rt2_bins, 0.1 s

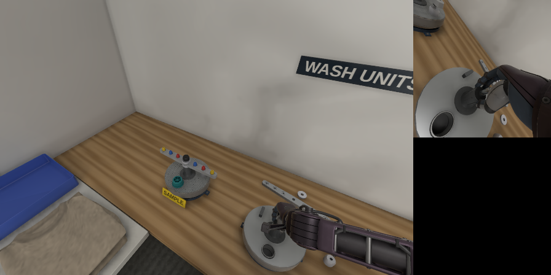R 477 -1 124, 0 0 -100, 95 31 0, 21, tips 4 21 103, 23 52 105, 6 56 105, -8 35 47, -18 35 42. Base. Camera 125 43 696, 66 40 -63, 52 -85 0

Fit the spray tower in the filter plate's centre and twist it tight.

0 128 129 128 129 127 124 237 128 128 128 128 128 128 128 128 128 128 128 128 128 128 128 128 128 128
